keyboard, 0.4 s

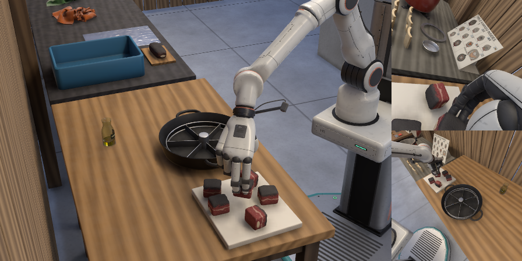R 120 938 1245, 0 100 0, -28 0 -96, 37, tips 22 39 176, 33 97 178, 9 97 177, -14 57 84, -30 57 76. Camera 1042, -1 52 85, 100 2 0

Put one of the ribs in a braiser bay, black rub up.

> a30 r28 w67 e3 x16 thumb 0 1 0 middle 0 -1 0 ring 0 1 -2 little -1 1 -3
